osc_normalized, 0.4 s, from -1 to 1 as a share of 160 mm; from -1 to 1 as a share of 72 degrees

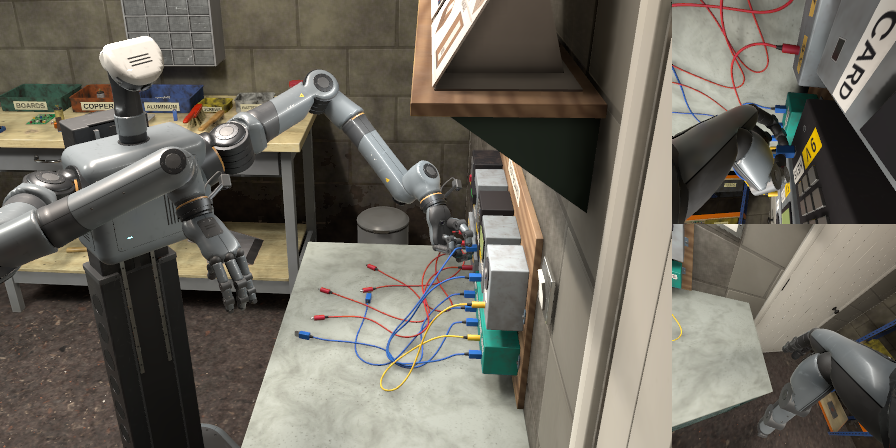R 501 -51 341, 0 0 -100, 100 0 0, 96, tips 17 -13 122, 29 106 123, 6 107 125, -18 107 121. L 537 574 202, 100 -6 -6, 7 23 97, 0, tips 13 -36 107, 25 -58 110, 6 -45 63, -14 -43 57. Base. Camera 1474 -569 1002, -70 55 -45, 63 78 -3

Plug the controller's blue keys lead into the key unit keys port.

[0.000, 0.000, 0.000, 0.000, 0.000, 0.000, -1.00, 0.000, 0.000, 0.000, 0.000, 0.000, 0.000, 0.000, 0.000, 0.000, 0.000, 0.000, 0.000, -0.023, -0.026, 0.000, -0.003, 0.001, -0.004, 1.00, -0.023, 0.154, 0.068, 0.019, -0.159, 0.077, 0.000, 0.000, 0.038, 0.000, 0.009, 0.035, 0.000, 0.000, 0.000]
